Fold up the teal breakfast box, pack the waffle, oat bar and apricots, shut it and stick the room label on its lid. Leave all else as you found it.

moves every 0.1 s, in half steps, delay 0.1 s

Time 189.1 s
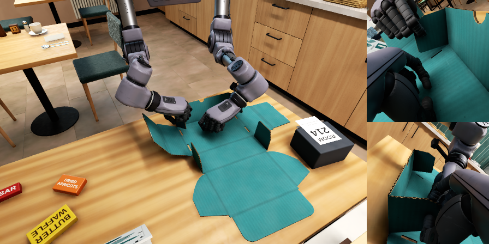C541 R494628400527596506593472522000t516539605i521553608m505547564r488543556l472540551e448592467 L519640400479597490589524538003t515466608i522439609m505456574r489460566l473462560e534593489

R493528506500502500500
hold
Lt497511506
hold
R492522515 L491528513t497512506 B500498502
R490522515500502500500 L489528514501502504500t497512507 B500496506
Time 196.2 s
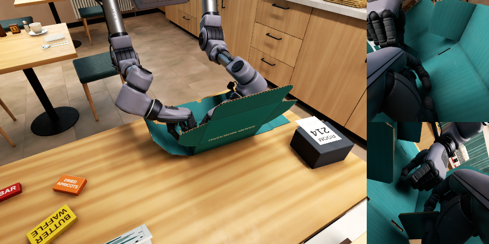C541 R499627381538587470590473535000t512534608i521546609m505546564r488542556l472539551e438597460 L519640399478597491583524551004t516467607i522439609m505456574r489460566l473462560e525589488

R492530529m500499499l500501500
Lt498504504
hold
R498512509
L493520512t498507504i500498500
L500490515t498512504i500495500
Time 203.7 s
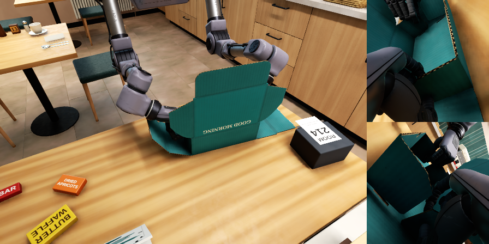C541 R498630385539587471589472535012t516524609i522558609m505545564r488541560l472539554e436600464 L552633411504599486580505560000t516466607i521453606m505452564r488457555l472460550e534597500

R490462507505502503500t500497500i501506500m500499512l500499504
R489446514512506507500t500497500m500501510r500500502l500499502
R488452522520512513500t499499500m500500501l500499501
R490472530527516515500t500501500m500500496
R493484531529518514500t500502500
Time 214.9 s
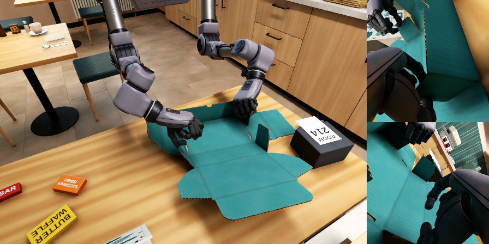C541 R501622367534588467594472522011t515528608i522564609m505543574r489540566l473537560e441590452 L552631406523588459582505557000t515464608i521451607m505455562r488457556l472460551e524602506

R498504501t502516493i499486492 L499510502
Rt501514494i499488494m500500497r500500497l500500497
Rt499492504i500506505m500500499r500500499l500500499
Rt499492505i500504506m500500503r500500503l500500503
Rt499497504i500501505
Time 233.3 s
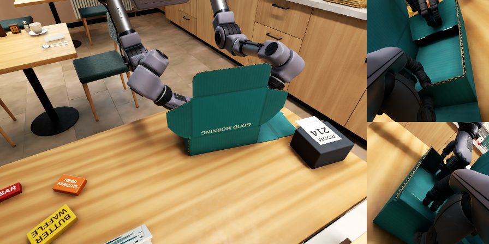C541 R498625395510599495597491521043t514520624i523577626m505577625r488541559l473539554e449596464 L552630406489599505578506562000t514464609i521451608m505455562r488457555l472460550e542586488

R494510502498500513500t501507499i500495499m500496500l500500502 L494514508
R494508502497498511500t501507499i500495499m500496500
R494508502499500511500t501507499i500495500m500496500
R494508502498500509500t500508499i500494500m500495499 L496514507
R494506502498500507500t500508499i500494499m500495499
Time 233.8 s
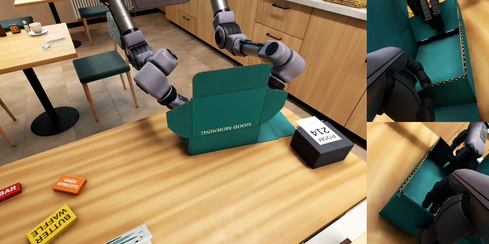C541 R497627395498600493598503522032t515526623i523572625m505572625r489541561l473539556e453594465 L552630406488599506578506563000t513463609i521451609m505455562r488457556l472460550e542586487

R494506502498500507500t500509499i500493499m500494499
R494504502t501509498i500492499m500494499l500500499
R494504502499500504500t501510498i500492499m500493499
R492504500499500504500t501512497i500491498m500492498
R492504500499500504500t501513497i500490498m500491498r500500499
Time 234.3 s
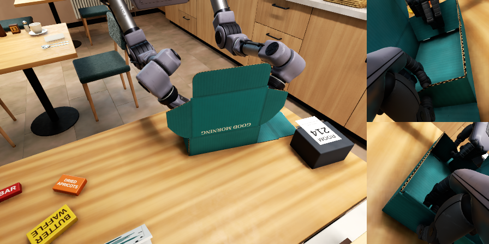C541 R496628395493599491597508522023t514530623i522568625m505568625r488541561l473539555e455594465 L552630406488599506578506563000t513463609i521451609m505455562r488457556l472460550e542586487

R490504501499500504500t501514496i500489497m500490497
R490504501500500500500t501515495i499489497m500489496
R487502500503500491500t501515495i499488497m500488496l500500499
R487500500504500484500t502516495i499487497m500487495
R487500500505500482500t502517494
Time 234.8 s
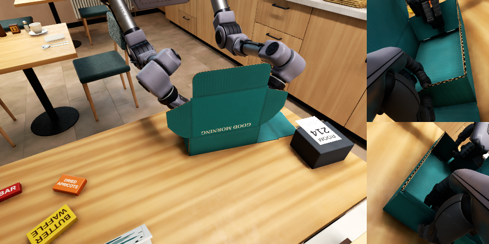C541 R495628395495600492597507522020t514532623i522567625m505567625r488542560l473539555e454594465 L553630406488599506578506562000t513463609i521451609m505455562r488457556l472460550e542586487

R489502499505502482500t502520493i499488496m500488495r500500499
R489502499505502482500t502521493i499487496
R489502499504500480500t503522492m500489496
R490502501504500480500t503523491i499487496m500488495l500501499
R490506501504500486500t503524491i499486496m500487495 Lt507474483i498521481
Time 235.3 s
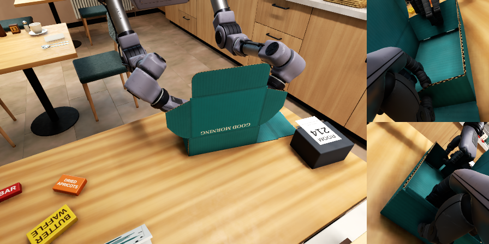C541 R495627394511599495597490522016t514533623i522564625m505564624r488542559l473539554e445597464 L552630406488599506578506562000t513463609i521451609m505455562r488457556l472460550e542585487

R492516502t503526490i499486495
R494524502501502502500t503527489i499485495m500486494r500499499
R494532502502502506500t505529488l500500499
R495536504504502505500t505530487i499485495m500486494r500499500
hold
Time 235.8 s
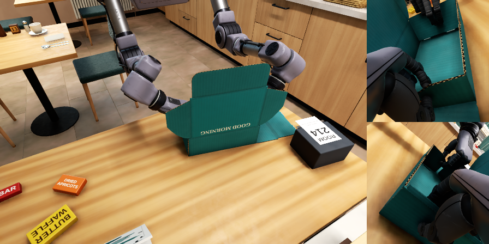C541 R495628394515599494597487522013t514533623i522562625m505562624r488544557l472539553e444597464 L552630406488599506578506562000t513463609i521451609m505455562r488457556l472460550e542585487

R492532502506502498500t505531486i499485495m500486494
R492526502508502491500t505532485i499485494r500498500
R490520503510502485500t505533484i499484494m500486493
R490514501509502483500
R490508501509502481500t505535483i499483493m500484492r500499499l500501499
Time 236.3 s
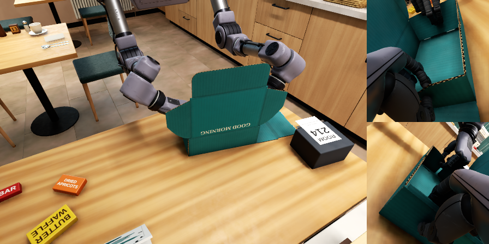C541 R494628394519598495596483523013t514534623i522561625m505561624r488544557l472539552e442598464 L552630406488599506578506562000t513463609i521451609m505455562r488457556l472460550e542586487

R490502501509502481500t506535482
R490500501509502483500t506536481i499482492m500483491
R494500502
R494500502
hold
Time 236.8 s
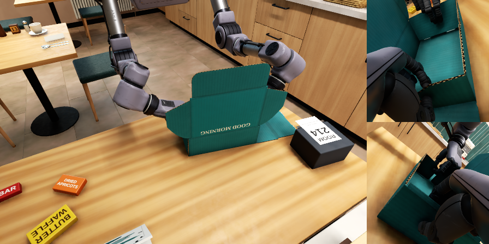C541 R494627394530595499593471522012t514535623i522561625m505561625r488544557l472540551e435599463 L552630406488599506578506562000t513463609i521451609m505455562r488457556l472460550e542586487

hold
hold
R497504503500502506500
R499508502498502513500
R501510504499500517500
R501516504499500517500
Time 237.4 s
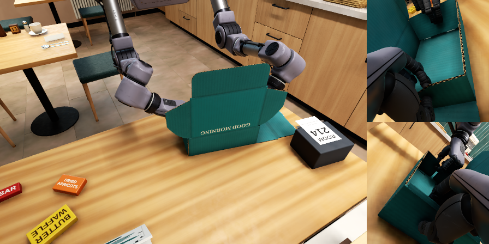C541 R494627394524597497595477521011t514535623i522561624m505561624r488544556l472540551e438599463 L552630406488599506578505562000t513463609i521451609m505455562r488457556l472460550e542585487

R501526504498502515500
R499536504500502513500
R499538504
R497536505506500505500
hold
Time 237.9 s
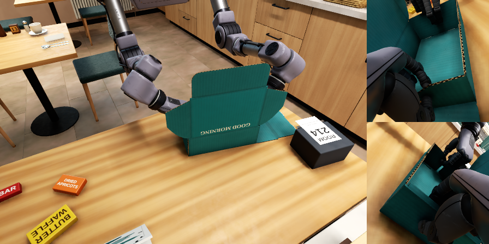C541 R494628394514599493597488522007t515536622i521558623m505558623r488543555l472540551e444598465 L552630406488599506578506563000t513463609i521451609m505455562r488457556l472460550e542585487

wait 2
R497536505t504532484i499488495m500489494r500500501l500500499
R495538504t503525489i499491497m500492496
Rt502519492i500494498m500495497
Rt502516495i500496499m500497498
Rt501513496i500497499m500498499
Rt501511497i500498500
Rt501510497i500499500m500499500
hold
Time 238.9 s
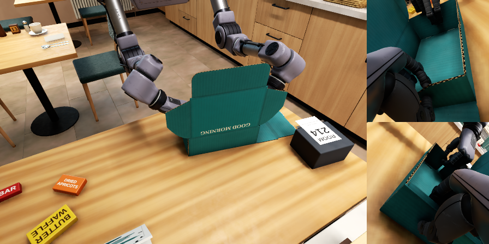C541 R494628394513599492597489523009t516535623i521559624m505558623r488543554l472540550e444598465 L552630406488599506578506562000t513463609i521451609m505455562r488457556l472460550e542586487

Rt501509498 Lt508474483i498521480
Ri500499500m500499500
Rt500508498
Rm500500499
Ri500499500
hold
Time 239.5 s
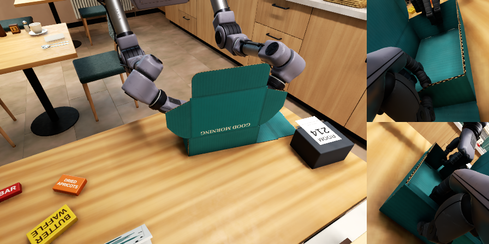C541 R494628394514599491597489523010t516534623i522559624m505559623r488543554l472540550e444598465 L552630406488599506578506562000t513463609i521451609m505455562r488457556l472460550e542586487

Rm500499500
Ri500499499
Rt501512496i500497498m500497499r500500503l500500501
Rt502524490i499491496m500491496r500499503
R492534507t505536481i499484493m500486493
R492528507501504498500t505536481m500487493
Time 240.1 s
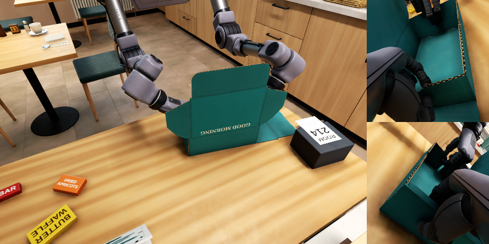C541 R494628394513599491597489523007t515535623i521557623m505557622r488543554l472540551e444598465 L552630406488599506578506562000t513463609i521451609m505455562r488457556l472460550e542586487

R492520509493504496500t505537480i499486494m500487493r500500502
R493516512488504495500t505536481
R496512514483504492500r500499500
R495514512479504494500l500500499
R497516511481504493500i499485494m500486492
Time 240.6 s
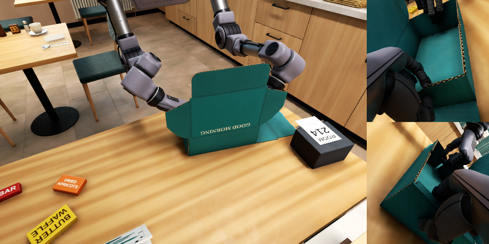C541 R493628394517596477597489522003t515539622i521556623m505557623r488543556l472540551e443602471 L552630406488599506578506562000t513463609i521451609m505455562r488457556l472460550e542586487

R497516509490502488500
R496512507499500484500
R495510506504500480500
R495508506505500482500t506532482i499484493m500484491
R498508507503500489500
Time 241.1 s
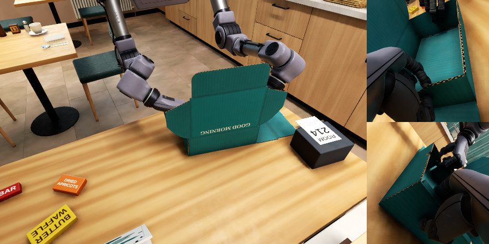C541 R493628394528592471595478521003t514539622i521557624m505558624r488543557l472540550e438605476 L552630406488599506578506563000t513463609i521451609m505455562r488457556l472460550e542586487

hold
hold
R500508506501500498500t507532483m500483490
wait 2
R502508506511498507500
R501508504521496515500
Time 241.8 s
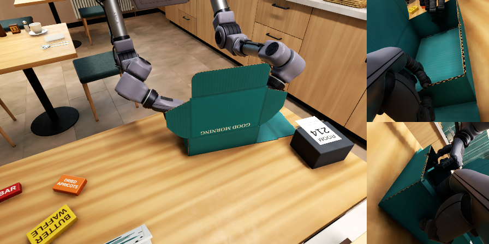C541 R493628394530591472594475521003t514539622i521557624m505558624r488543557l472540550e435605476 L552630406488599506578506562000t513463609i521451609m505455562r488457556l472460550e542586487

R502510501526496517500
R502514501526496517500
R502524501524496518500
R501532502523496516500
R499534502520498511500t505535480i499486493m500487492 Lt509475482i499522479
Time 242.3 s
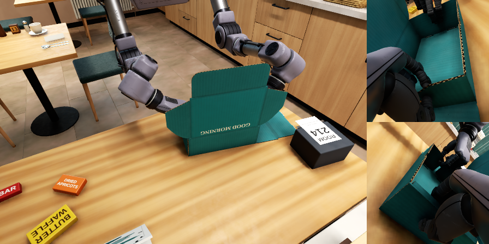C541 R493628394518598488596485522003t515538623i521556624m505556623r488543554l472540550e442600467 L552630406488599506578506562000t513463609i521451609m505455562r488457556l472460550e542585487

hold
R497534505
hold
hold
hold
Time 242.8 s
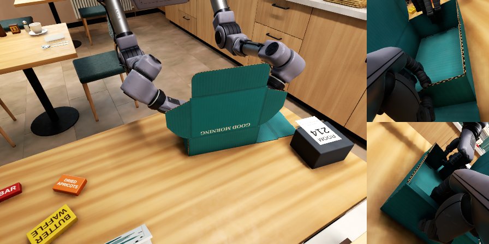C541 R494628394514599491597488523003t515537623i521555623m505556623r488543553l472540550e443598465 L552630406488599506578506562000t513463609i521451609m505455562r488457556l472460550e542585487

hold
R497536505t505533482i499488494m500489493
Rt503522491i499492497m500493496r500500502
Rt501508498i500497499m500497499r500500501
R497536505t500499500i500501500m500501500
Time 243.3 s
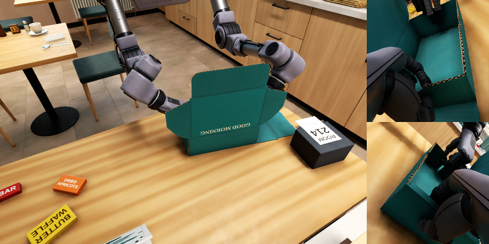C541 R494628394514599491597488523004t515537623i521556623m505556623r488543553l472540550e443598465 L552630406488599506578506562000t513463609i521451609m505455562r488457556l472460550e542586487

hold
Rt500501499i500501500m500501500r500500501
Rt500502499i500502500m500501500
Rt500500499i500503500m500503500
Rt500500499i500503500m500503500
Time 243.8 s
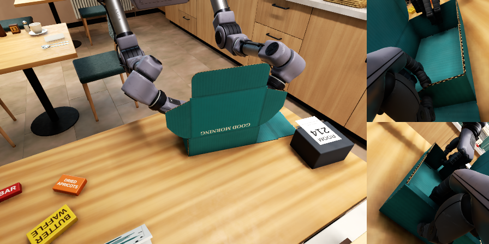C541 R494628394514599492597488523010t515532624i521557624m505557623r488543552l472540550e444598465 L552630406488599506578506562000t514463609i521451609m505455562r488457556l472460550e542586487

Ri500501500
hold
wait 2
Rt501496500i500505501m500505501r500500507l500498504
Rt501495501i501507502m500506502r500499512l501497505
Rm500506501r500501515l501498506
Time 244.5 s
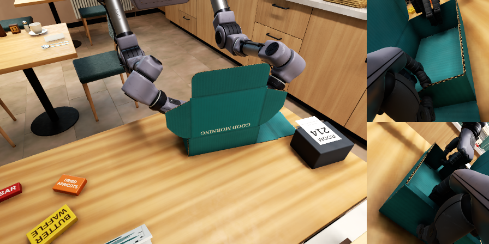C541 R494628394515599492597488522018t515529623i522562624m505562624r488542553l473539553e444598465 L552630406488599506578506562000t514463609i521451609m505455562r488457556l472460550e542586487

Rt500498501i500504501m500503501r500499514l500499505
R492516509510500499500r500500517
R495480510513500494500r500500517l500500502
R497446509513500488500r500502515
R499420502508500485500r500503509
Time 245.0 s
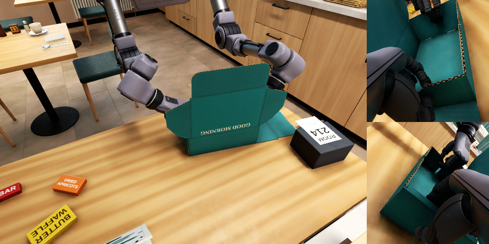C541 R493624394518598496596483521026t515526624i522567626m505567625r489541573l473537559e442598464 L552630406488599506578506563000t513463609i521451609m505455562r488457556l472460550e542586487

R496432499505500488500r500498495
R496464501r500497492
Rr500497491
Rr500500495
hold
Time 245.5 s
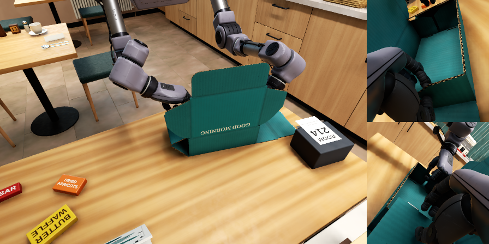C541 R493613394525597498595476521026t515526624i522567626m505567625r489540568l473537559e438597460 L552630406488599506578505563000t513463609i521451609m505455562r488457556l472460550e543585487

hold
hold
R499504502
hold
Lt510474483
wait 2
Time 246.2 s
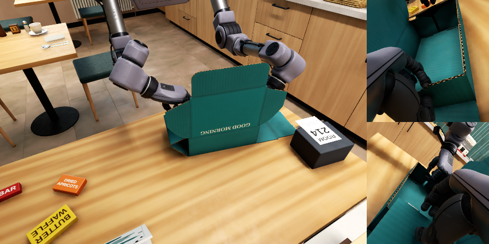C541 R493613394525597498595476521026t515526624i522567626m505567625r489540566l473537559e438597460 L552630406488599506578505563000t514463609i521451609m505455562r488457556l472460550e543585487

hold
R461498495503500489500t500498500i500502500m500502500
R425494487506500477500
R421498486507500473500t500496500i500504500m500505500
R447506491507500473500t500499500i500501500m500502500
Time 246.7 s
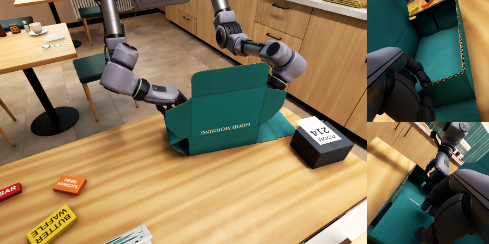C541 R486613393532595500593468520029t515525624i522569626m505568625r489540566l473537559e427598459 L553630406488599507578505562000t514463609i521451609m505455562r488457556l472460551e543585487

R472514496505500476500t500496500i500504500m500504500
R483516499504500478500t500499500i500501500m500501500
R490518503504500480500t500496500i500504500m500504500
R494520502504500480500t500499500i500501500m500501500
R496520501504500480500t500496500i500504500m500504500
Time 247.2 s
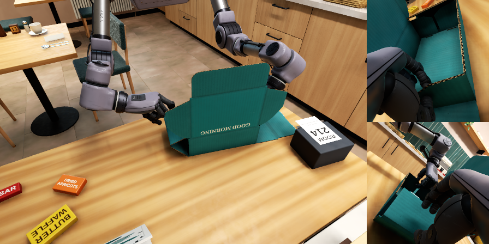C541 R479615391552585504584448518037t515521624i523573626m505573625r489540566l473537559e412597458 L552630406488599506578506563000t514463609i521451609m505455562r488457556l472460550e543585487

R496520501504500480500t500499500i500501500m500501500
R501518504504500480500t500496500i500504500m500504500
R506518505505500482500t500499500i500501500m500501500
R523514508505500482500t500496500i500504500m500504500
R543508512502500487500t500493500i501506500m500506500
